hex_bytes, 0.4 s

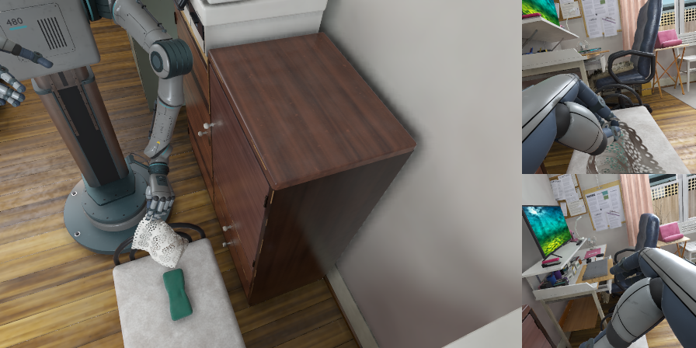R -391 449 530, 84 54 -8, 4 -21 -98, 93, tips 15 -10 122, 21 103 119, 4 105 123, -13 105 119, -28 101 98. L -263 981 530, -25 73 -64, -53 44 72, 0, tips 15 -43 122, 21 -53 121, 4 -50 124, -12 -48 120, -27 -50 106. Camera 1645, 7 80 59, 100 -9 0

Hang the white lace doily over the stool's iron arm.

8008008008008008000008008008008008008008008008008008008008008008007949F67B8800800800FF4800800800800800800800800800800800800800800800
